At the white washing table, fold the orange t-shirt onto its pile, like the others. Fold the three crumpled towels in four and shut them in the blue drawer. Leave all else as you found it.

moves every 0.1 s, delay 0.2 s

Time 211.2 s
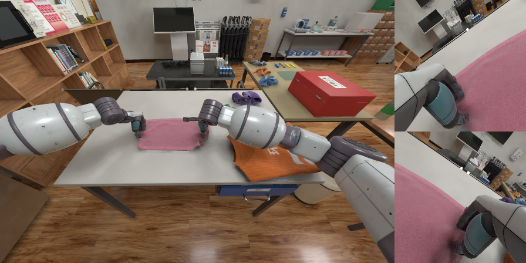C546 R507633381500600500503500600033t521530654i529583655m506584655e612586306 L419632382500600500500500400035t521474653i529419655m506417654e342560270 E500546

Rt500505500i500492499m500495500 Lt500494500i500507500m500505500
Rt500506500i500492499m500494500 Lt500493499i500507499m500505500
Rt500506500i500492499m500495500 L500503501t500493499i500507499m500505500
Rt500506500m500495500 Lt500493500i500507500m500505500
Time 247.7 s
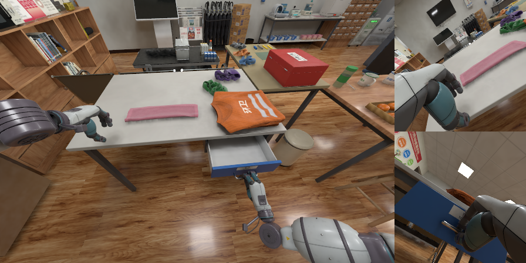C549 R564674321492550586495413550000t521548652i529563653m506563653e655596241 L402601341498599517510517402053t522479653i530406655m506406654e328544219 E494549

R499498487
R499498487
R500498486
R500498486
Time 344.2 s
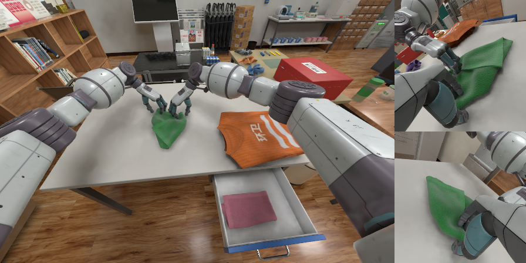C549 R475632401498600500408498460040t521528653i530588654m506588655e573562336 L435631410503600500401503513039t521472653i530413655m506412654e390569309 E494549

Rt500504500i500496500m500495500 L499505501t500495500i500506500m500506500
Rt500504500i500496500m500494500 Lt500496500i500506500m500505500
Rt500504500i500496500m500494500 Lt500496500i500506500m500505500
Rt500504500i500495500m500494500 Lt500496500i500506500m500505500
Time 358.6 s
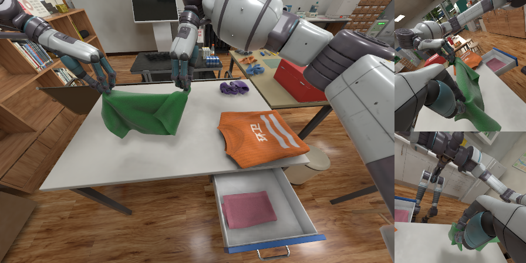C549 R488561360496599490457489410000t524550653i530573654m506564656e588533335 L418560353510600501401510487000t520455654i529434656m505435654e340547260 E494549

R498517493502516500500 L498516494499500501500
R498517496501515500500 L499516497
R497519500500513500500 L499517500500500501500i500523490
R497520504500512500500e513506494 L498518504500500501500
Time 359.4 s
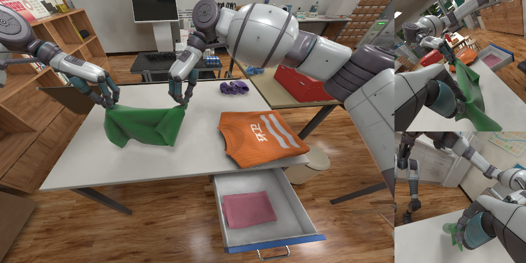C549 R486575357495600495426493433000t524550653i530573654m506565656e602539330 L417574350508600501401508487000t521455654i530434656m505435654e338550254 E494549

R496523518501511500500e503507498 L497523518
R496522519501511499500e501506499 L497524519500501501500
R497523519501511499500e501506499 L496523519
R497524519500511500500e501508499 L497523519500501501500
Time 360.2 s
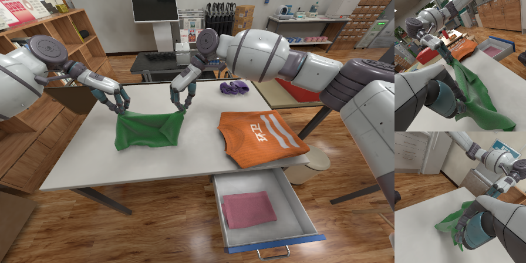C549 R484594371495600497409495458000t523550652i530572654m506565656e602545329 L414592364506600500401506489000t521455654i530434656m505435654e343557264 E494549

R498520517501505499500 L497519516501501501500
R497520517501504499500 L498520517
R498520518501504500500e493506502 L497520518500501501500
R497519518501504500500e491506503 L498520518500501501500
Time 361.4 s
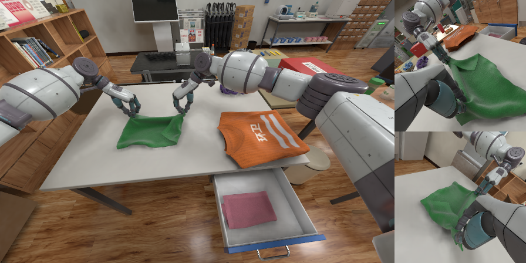C549 R480618393498600499403498476000t523550653i530572654m506565656e591555332 L411616386502600499400502494000t521455654i530434656m505435654e357565282 E494549

R497516519501503499500e485507503 L497517519500501502500
R498515518501503499500e485506503 L498515518
R498513516e486505503 L498513516501501502500
R499509512e489503502 L498509512
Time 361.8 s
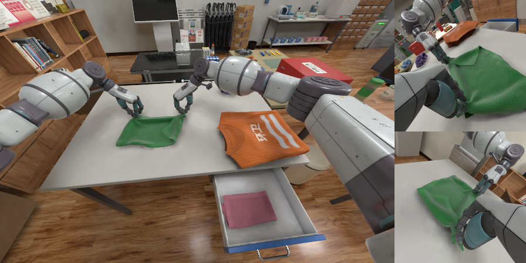C549 R480625401499600500402499480000t523550653i530572654m506565656e584558334 L410624393501600499400501495000t521455654i530434656m505435654e364567289 E494549

R499507508500501499500e492503501 L499506508
R499503505e496501500 L499502505
hold
R501500501501500500500 L500500500
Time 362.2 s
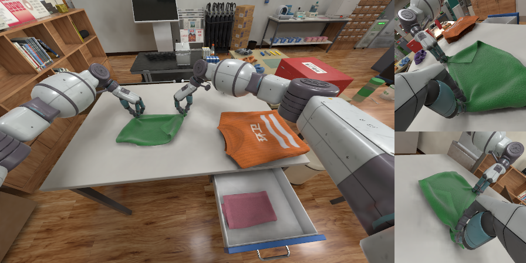C549 R479629406500600500402500482000t523550653i530572654m506565656e579559335 L409628399500600500400499496000t521455654i530434656m505435654e368568293 E494549

hold
hold
hold
hold
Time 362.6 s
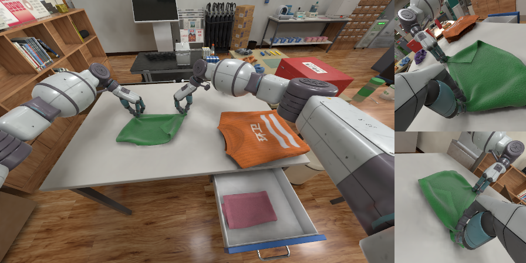C549 R479629407500600501402500482000t523550653i530572654m506565656e579559335 L409628399499600500400499496000t521455654i530434656m505435654e369568293 E494549

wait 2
R501500500t501519492i499491496m500492495
R502500500t500499498i500504499m499509499
R502500500t499477501i500518501m500527501
R502500500t499472501i500521501m501522499
R502500500t499472501i500519501
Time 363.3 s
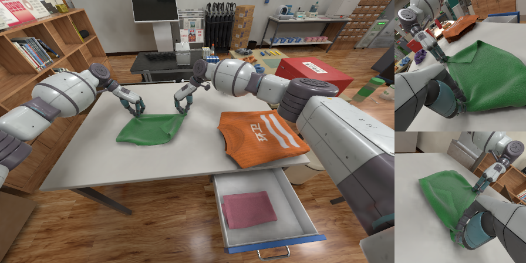C549 R479629407500600501402500483000t523550652i530573653m505567655e580559335 L409628399499600500400499496000t521455654i530434656m505435654e369568293 E494549

R502499500t499487500i500508500m500509498
R502499500500500501500
R502499500
R502500500t500501500i500499500
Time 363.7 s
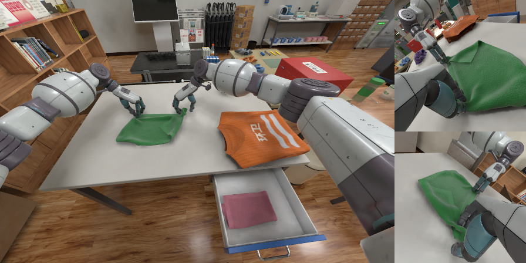C549 R480629407500600501402500483051t521522653i530595654m506590654e580559334 L409628399499600500400499496000t521455654i530434656m505435654e369568293 E494549

R502500500
R502500500499501500500
R502500500
R502499500
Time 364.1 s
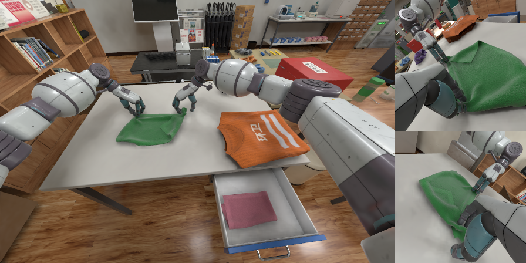C549 R481629407499600501402500483053t521521653i530594654m506595654e581560334 L409628399499600500400499496000t521455654i530434656m505435654e369568293 E494549

R502499500
R502499500
R503500500
R503500500
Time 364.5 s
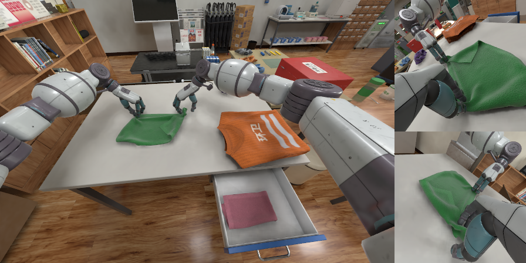C549 R482629407499600500401499483052t521522653i530594654m506595654e582560334 L409628399499600500400499496000t521455654i530434656m505435654e369568293 E494549

hold
R501499500
hold
hold
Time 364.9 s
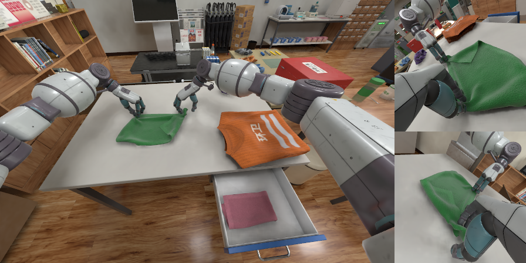C549 R483628407499600500401499483052t521522653i530594654m506595654e583560334 L409628399499600500400499496000t521455654i530434656m505435654e369568293 E494549

hold
R501496500
R501490500500501501500
R502482500500503501500e508489500
R502477499500503501500e510486499
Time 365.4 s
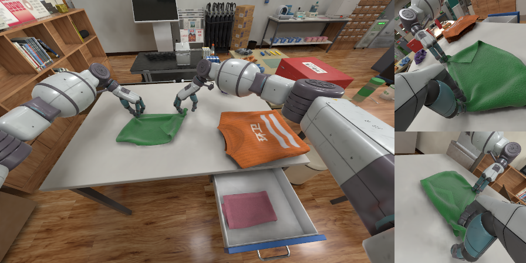C549 R483628407499600500401499483052t521522653i530594654m506595654e583560334 L409628399499600500400499496000t521455654i530434656m505435654e369568293 E494549

R501474499500504502500e511486499
R501476498500504502500
R500479496499506501500
R497482493499507500500
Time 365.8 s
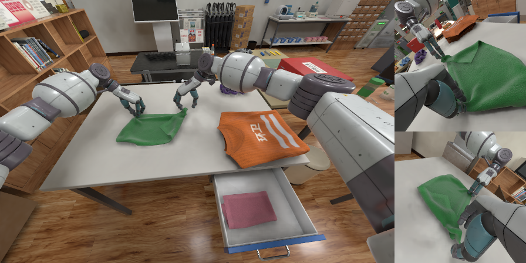C549 R484620407498600500401498488052t521522653i530594654m506595654e587555334 L409628399499600500400499496000t521455654i530434656m505435654e369568293 E494549

R494484489500507500500
R492485484500507500500
R489487479500507500500
R486488475500507501500e513486497
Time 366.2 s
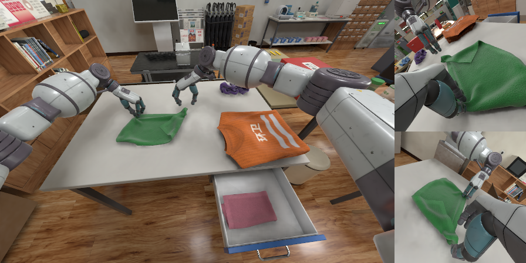C549 R483612404497600500400497497052t521522653i530594654m506595654e591551333 L409628399499600500400499496000t521455654i530434656m505435654e369568293 E494549

R484490471500507501500
R482491469500507500500
R482494469500506500500
R483496471500505500500
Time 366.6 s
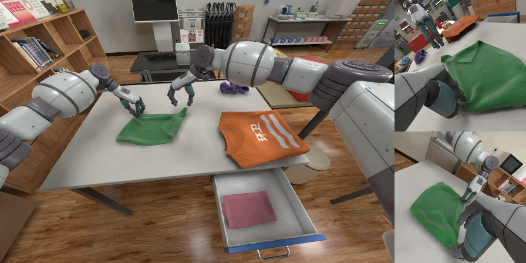C549 R477607394497600500400497507052t521522653i530594654m506595654e597546331 L409628399499600500400499496000t521455654i530434656m505435654e369568293 E494549

R486499476500504501500e503492499
R490499483500503501500
R495500491
hold
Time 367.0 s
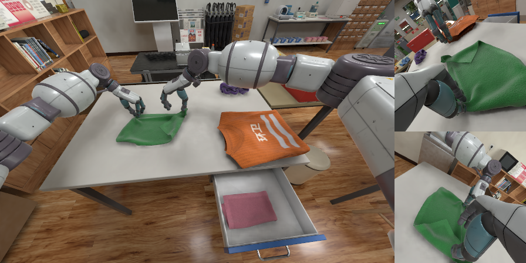C549 R471605383497600501401497515052t521522653i530594654m506595654e599542331 L409628399499600500400499496000t521455654i530434656m505435654e369568293 E494549

hold
hold
hold
R498502499t500503500i500497500m500497500
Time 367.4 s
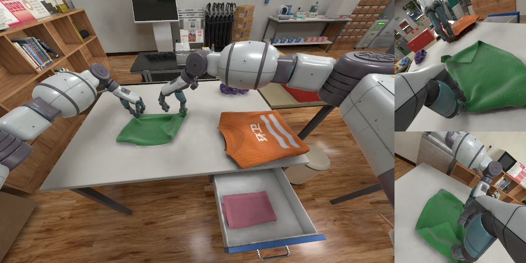C549 R469605380496600501401496516052t521522653i530594654m506595654e599541331 L409628399499600500400499496000t521455654i530434656m505435654e369568293 E494549

R495504499500499499500t500505500i500496500m500494500
R492508498500497499500i500496500m500496500
R490510498499496499500t500504500i500496500m500496500
R489513497499495499500t500503500i500496500m500496500
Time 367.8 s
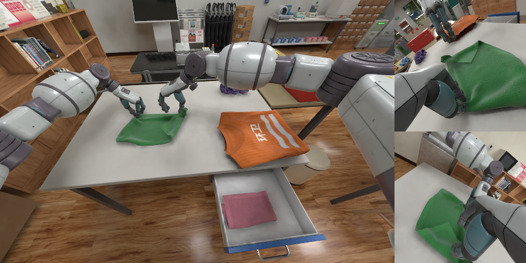C549 R468606380497600501401497515046t521525653i530591654m506591654e598541331 L409628399499600500400499496000t521455654i530434656m505435654e369568293 E494549

R489513498500495499500t500503500i500496500
R489514497500495499500t500504500i500497500m500497500
R490514498500495499500t500502500i500499500m500500501
R491516498500494499500t500508498i500495499m500498499e486508504
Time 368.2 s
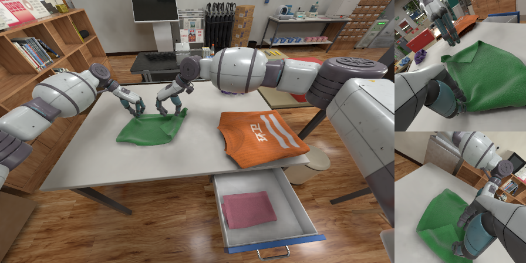C549 R464611379498600500400498508038t522528653i530586654m506586654e593545333 L409628399499600500400499496000t521455654i530434656m505435654e369568293 E494549

R492516499500495499500t500501500i500499500m500499500e488507503
R494516499500496499500t500504500i500498500m500498500e491507502
R495516499500496499500t500497501i500502501m500500501e493508501
R496518499500497500500
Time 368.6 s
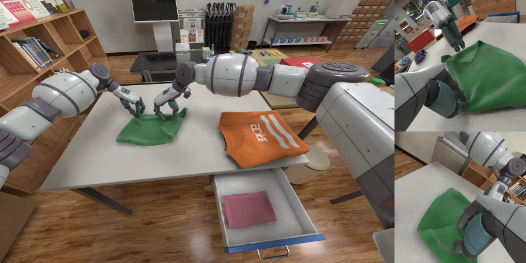C549 R460617378500600500400500501031t522533652i530583654m506585654e588548334 L409628399499600500400499496000t521455654i530434656m505435654e369568293 E494549

R497518500500498500500
R498517500
R498514500500499500500
R499511500500499500500
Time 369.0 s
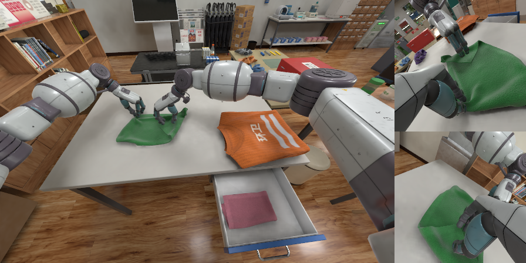C549 R459624378500600499400500497033t522531653i530585655m506585655e585552334 L409628399499600500400499496000t521455654i530434656m505435654e369568293 E494549

R500508500
hold
hold
hold
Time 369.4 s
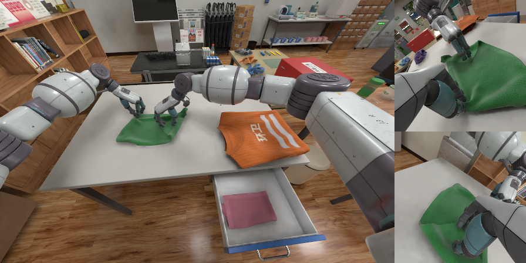C549 R459628378500600499400500496034t522531653i530585655m506585655e584555334 L409628399499600500400499496000t521455654i530434656m505435654e369568293 E494549

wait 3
R500501500
R500502500
R500503500
hold
R500502500
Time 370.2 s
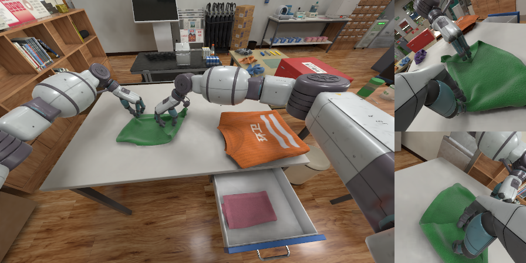C549 R459629378500600499400500496034t522531653i530585655m506585655e584556334 L409628399499600500400499496000t521455654i530434656m505435654e369568293 E494549

R500502500
R500503500
hold
R499502500
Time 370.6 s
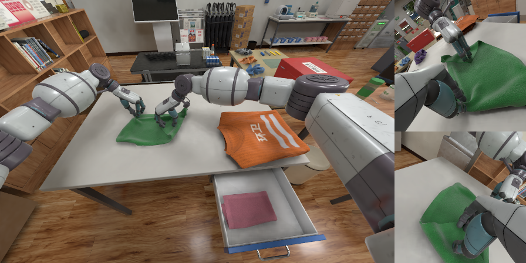C549 R459630378500600499400500496034t522531653i530585655m506585655e584556334 L409628399499600500400499496000t521455654i530434656m505435654e369568293 E494549

R499502500
R500503500
hold
R500502500
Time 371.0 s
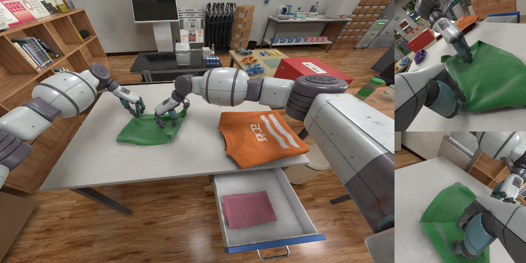C549 R458631378500600499400500496034t522531653i530585655m506585655e583557334 L409628399499600500400499496000t521455654i530434656m505435654e369568293 E494549

R500502500
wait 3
R501502500t500503500i500496500m500496500
R502502500t500505500i500494500m500495500
R503502500m500495500
R504502500t500504500i500494500m500495500
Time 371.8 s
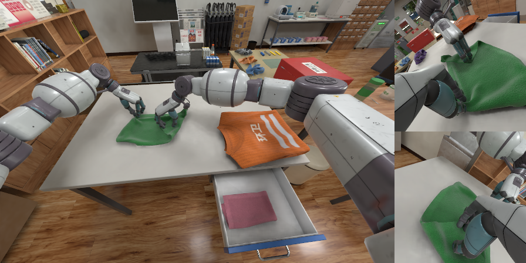C549 R459631378500600500400500496033t522531653i530584655m506584655e584557334 L409628399499600500400499496000t521455654i530434656m505435654e369568293 E494549

R504502500t500504500i500494500m500495500
R504502500t500504500i500493500m500494500
R504502501t500504500i500493499m500494499
R505502501t500504500i500492499m500494499
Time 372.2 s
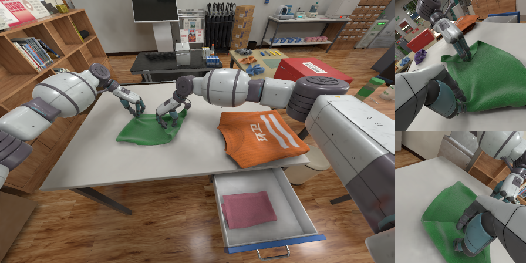C549 R460631378500600500400500496022t521536653i530578655m506578655e585557334 L409628399499600500400499496000t521455654i530434656m505435654e369568294 E494549

R505502501t500504500i500492499m500494500
R505502500t500504500m500495500
R504502500t500505500i500493499m500495500
R505502501t500505500i500493500m500494500
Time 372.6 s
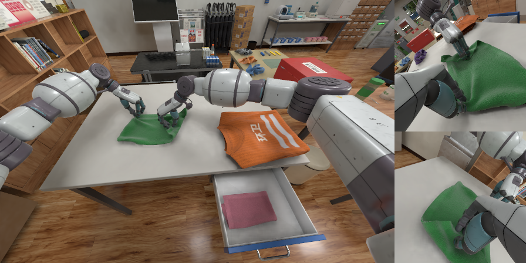C549 R461631378500600500400500496011t521541653i530571655m506572654e586558333 L409628399499600500400499496000t521455654i530434656m505435654e369568293 E494549

R505502501t500506500i500498500m500494500
R505502501t500507500i500499499m500493499
R504502501t501507499i500499498m500493498
Rt501507499m500494499
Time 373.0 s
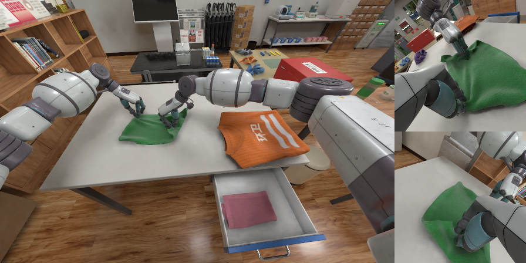C549 R462631378500600500400500496003t521544654i530568656m506567656e587558333 L409628399499600500400499496000t521455654i530434656m505435654e369568294 E494549

Rt501508499
R501502500
Rt501505498i500496499m501497498
Rt502515494i500489496m501494496
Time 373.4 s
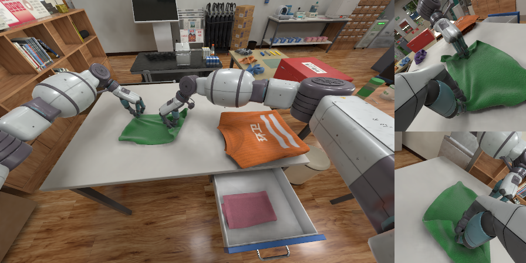C549 R463631378500600500400500496000t521550654i530567655m505562655e588558333 L409628399499600500400499496000t521455654i530434656m505435654e369568293 E494549

R500502500t503524490i499483493m501491495
Rt503525489i499482492m501491495
hold
hold
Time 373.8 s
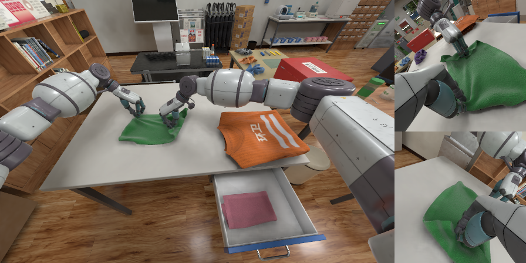C549 R463631378500600500400500496000t521555652i530566654m506560653e588558333 L409628399499600500400499496000t521455654i530434656m505435654e369568293 E494549

Rm500492496
hold
R500500500
R501498500
R501496500
